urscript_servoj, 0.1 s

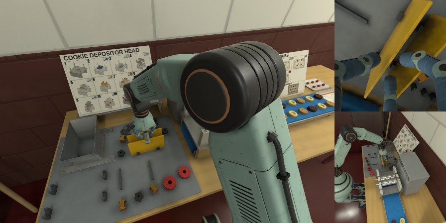R joints -20 22 95 -3 55 21, 450 168 892, -5 -1 -100, 100 1 -5, 30, tips 0 -23 146, 19 11 146, -20 12 146. Torso joints 184. Base. Camera 56 186 1437, 68 -21 -70, -29 -96 0
servoj([-0.3447, 0.3899, 1.6642, -0.0605, 0.9645, 0.3714])
rq_move(202)
set_thumb([0.000, -0.023, 0.146])
set_index([0.019, 0.011, 0.146])
set_middle([-0.020, 0.012, 0.146])
set_torso([0.184])
set_base([0.000, 0.000, 0.0000])

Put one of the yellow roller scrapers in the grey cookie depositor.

servoj([-0.3430, 0.4091, 1.6768, -0.0615, 0.9329, 0.3719])
set_index([0.020, 0.012, 0.146])
